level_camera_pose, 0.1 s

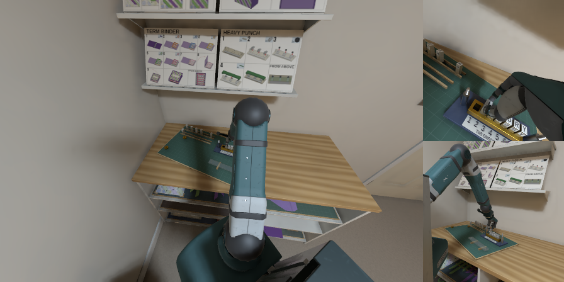R 108 682 699, -24 96 10, 40 1 91, 3, tips 16 34 124, 16 60 125, 7 45 63. Base. Head -30 43. Camera 770, 0 69 73, 100 0 0
R527671425476596510540501591003t500500500i500500500m500500500 B500500500 E500500

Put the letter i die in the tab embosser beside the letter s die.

R527673425475596510540501591000t501510497i501490497
